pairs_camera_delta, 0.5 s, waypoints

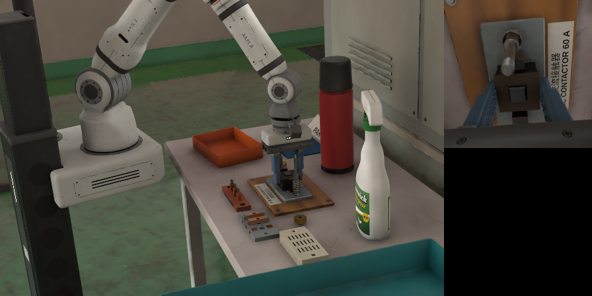R 159 68 1778, 7 93 36, -96 15 -22, 45. Camera 1553, -8 -93 -36

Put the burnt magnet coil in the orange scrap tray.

position x=-2 y=-22 z=-8 grip=-8
